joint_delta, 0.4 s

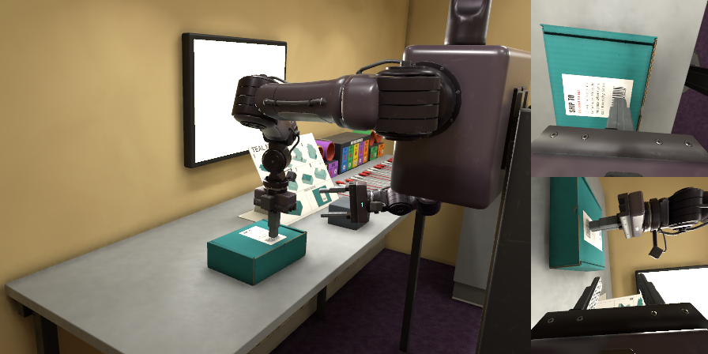R joints -8 69 -60 121 45 2 -47, 423 -182 1080, 89 43 -12, 14 0 99, 60. L joints 87 0 -110 69 -70 4 70, 495 -37 1013, 1 0 -100, -100 0 -1, 0. Torso joints 915. Base. Camera -176 902 1474, 58 -77 -25, -80 -61 3

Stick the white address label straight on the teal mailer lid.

R501500501499499499501500 L488494494486508498493501
